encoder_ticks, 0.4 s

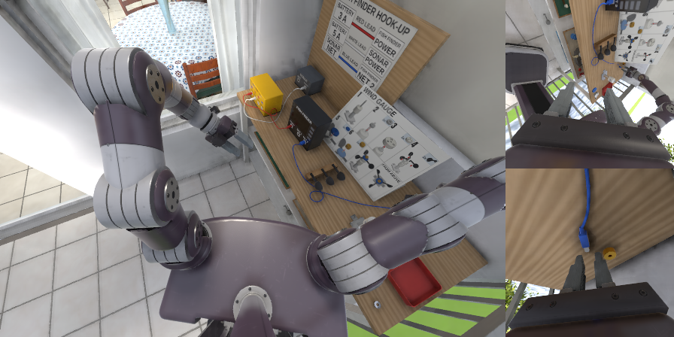R joints 58 70 -6 87 -50 17 85, 299 -673 38, -3 -38 -93, 99 -11 1, 21. L joints 10 11 27 107 -128 -62 -42, 381 87 271, -6 -71 -70, 10 -70 71, 56. Torso joints 747. Base. Camera 7 6 805, 49 6 -87, 12 -99 0
2712,2839,1983,3037,1476,2243,3014,21,2160,2177,2351,3268,587,1343,1565,56,747,0,0,2048

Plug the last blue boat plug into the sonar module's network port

2713,2864,2000,3013,1415,2231,3076,21,2160,2178,2351,3268,587,1343,1565,56,747,0,0,2048
